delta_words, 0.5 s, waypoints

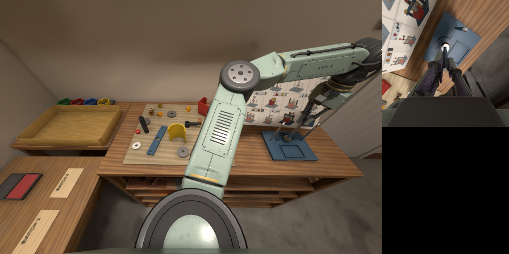R 472 373 370, 0 100 0, 49 0 -87, 10. Base. Head 0 49. Camera 1338, 0 75 66, 100 0 0

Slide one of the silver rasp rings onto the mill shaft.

R down 1 away 1 tipaway 0 open 19
